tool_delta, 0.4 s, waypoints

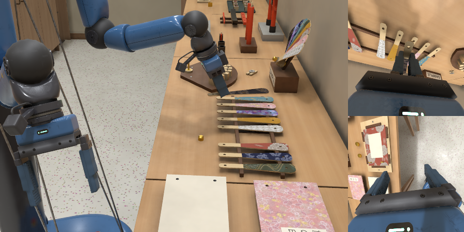R -188 443 584, 23 91 -35, -97 22 -8, 94. L 146 517 1176, 40 92 5, -15 1 99, 17. Base. Camera 1435, 0 46 89, 100 0 0

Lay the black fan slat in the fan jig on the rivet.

R500500500 L503648499488501474484 B500500500
